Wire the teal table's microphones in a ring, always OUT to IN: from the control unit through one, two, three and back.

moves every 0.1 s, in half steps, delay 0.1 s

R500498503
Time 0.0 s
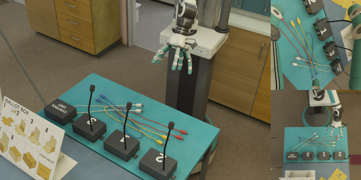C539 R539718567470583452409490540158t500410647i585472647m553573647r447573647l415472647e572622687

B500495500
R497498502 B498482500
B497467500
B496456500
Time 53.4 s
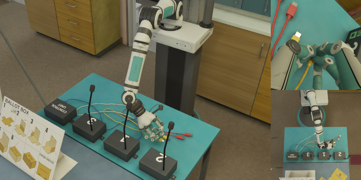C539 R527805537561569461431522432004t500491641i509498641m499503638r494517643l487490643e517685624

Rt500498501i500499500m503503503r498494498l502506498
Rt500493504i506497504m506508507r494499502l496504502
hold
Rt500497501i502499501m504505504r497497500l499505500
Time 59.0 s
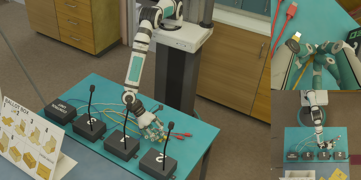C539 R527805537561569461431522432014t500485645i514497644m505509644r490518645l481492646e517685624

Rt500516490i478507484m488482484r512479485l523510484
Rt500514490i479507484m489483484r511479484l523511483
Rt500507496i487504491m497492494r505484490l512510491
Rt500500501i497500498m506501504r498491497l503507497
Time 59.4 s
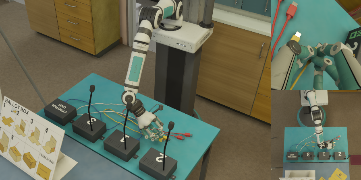C539 R527805537561569461431522432004t500492641i508501641m495502636r497517643l489491642e517685624

Rt500493504i506496504m512509510r491499502l494504502
R500502503i507496504m513509510r491500502l494503502
R500510503499500498500i504497502
R500514503498500497500t500502498i495501497m502499500r500494497l504504497
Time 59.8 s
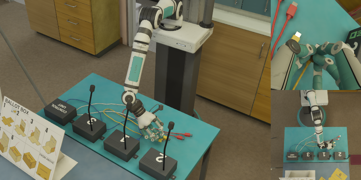C539 R527805537561569461431522432010t500487644i513498644m502506641r491518644l483492645e517685624

R498512504498500497500t500511494i484505490m492488491r508485491l516508490
R498506504498500497500t500516490i477507483m487481483r513478484l524510483
R500502503i481507485m490484486r510479486l521511485
Rt500504497i490503493m500495497r503486493l509509493
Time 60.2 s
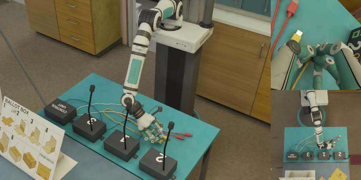C539 R527808537562567460431523431004t500492641i508500641m496502637r496517642l489491642e516689623

Rt500498501i499499500m508503505r497493499l500506499
Rt500493504i507496504m513509509r492500502l493504503
R500500503
R500504503i503498502r495499501
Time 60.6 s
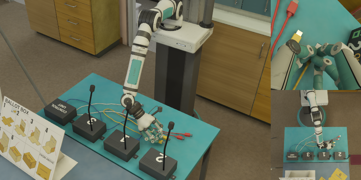C539 R527808537562567460431523431006t500489643i511499643m498503638r494517644l485491644e516689623

R500506503t500505498i491503496m499496498r503491496l508505495
R498508501t500513492i481506487m490486488r510482488l519508487
R498508501t500516490i477507483m488482484r512478485l523510484
R500508503t500510493i484506487m493487489r508482488l517511488
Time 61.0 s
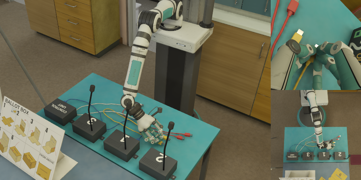C539 R527810537562567460431523431004t500492641i509499642m499504639r495517643l488491642e516691623

R501506504t500502498i492502495m502498500r501488494l506508495
Rt500496502i501499501m508505506r495495500l497505501
R500502503t500493504i506497503m511509508r492499502l492504503
Rt500491505i508497505m512510510r491501504l489502505
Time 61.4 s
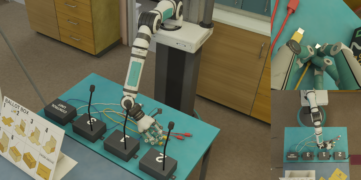C539 R527811537562567460431523431005t500491641i510500642m497503637r496517643l488491642e515691622

R501498504t500496504i503498504r493501503
Rt500498501i499500500m502502502r496496500l495504502
Rt500501499i497500498m499499499l500504500
hold
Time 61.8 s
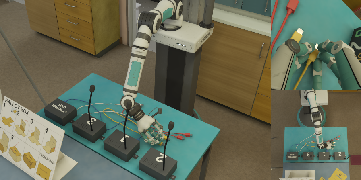C539 R527811537562567460431523431017t500485645i514497645m507511645r491519646l481491646e516691623

Rm499498499r499495499
Rl501503499
Rt500501499i498500498m499498498r500494498l503504498
Rt500495500i504498500m504504500r496499499l497502499
Rt500484502i516494502m511514502r490508501l488499501
Rt500478503i522492503m515520503r487512502l483497502
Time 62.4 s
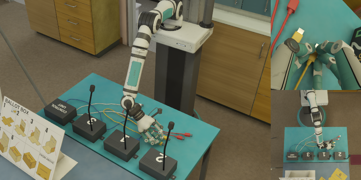C539 R527811537562567460431523431016t500484644i513496644m507510644r492518645l481491645e516691623

Rt500483502i518493502m512516502r487512502l484497502
R500500503t500491500r488511501l484497502
Rm503504500r489510501l485498501
Rr489509501l485499501
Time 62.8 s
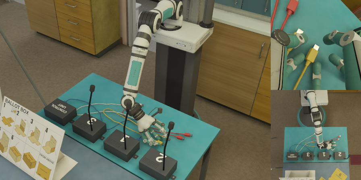C539 R527810537562567460431523431054t500463647i534489647m521529647r483527645l471489645e516691623

Ri501500500r489509502l485499502
Rr489509502l485499502
Rr488509503l485500503
Rl485500503
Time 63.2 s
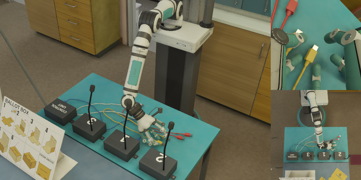C539 R527810536562567460431522431058t500462647i536488647m522530647r480529645l467487645e516690623

Rr488509503l484500503
Rr487509503
Rl484501504
R499508506r487510504l483501504
R499506506r486510504l483501504
R499504506l482501504
R498502507r487510503l483501503
R498496507
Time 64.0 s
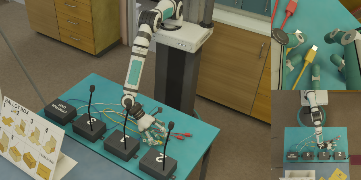C539 R527809536562567460431523431060t500462647i536488647m522530647r477531647l464488647e516689623

R499492506
hold
Rr494504501l491500501
Rr496503501l494500501
